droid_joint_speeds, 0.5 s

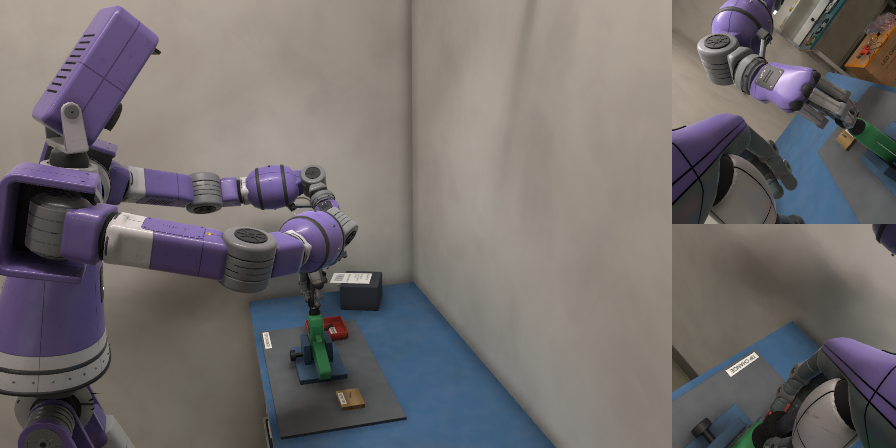R joints 85 17 -83 65 107 -67 -63, 490 36 175, 0 -1 -100, -22 97 -1, 20, tips 15 30 124, 24 64 125, 7 64 126, -10 41 61. L joints 76 31 -51 50 112 -78 -99, 587 152 235, 28 -32 -91, 18 94 -28, 23, tips 15 -28 124, 23 -66 126, 7 -66 125, -10 -40 66. Torso joints 525. Base. Camera 209 -1286 771, 24 93 -29, 96 -26 -4

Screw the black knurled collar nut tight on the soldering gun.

[0.09, 0.30, -0.31, 0.86, -1.38, 0.55, 2.67, 0.95, 0.001, 0.009, -0.004, 0.001, -0.004, 0.000, -0.001, -0.004, -0.001, 0.000, 0.003, -0.007, 0.00, 0.00, 0.00, 0.00, 0.00, 0.00, 0.00, 0.76, 0.000, 0.000, 0.000, 0.000, 0.000, 0.000, 0.000, 0.000, 0.000, 0.000, 0.000, 0.000, 0.000, 0.000, 0.000, 0.000]
